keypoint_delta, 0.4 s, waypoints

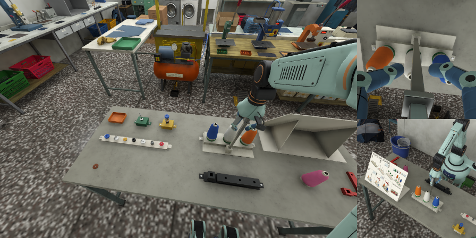R 271 450 354, 2 100 6, -86 -1 51, 40, tips 0 -28 147, 24 14 147, -24 14 147. Base. Camera 1483, 0 76 65, 100 0 0

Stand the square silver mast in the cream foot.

R498502488494501478515501516t500500500i500500500m500500500 B500500500
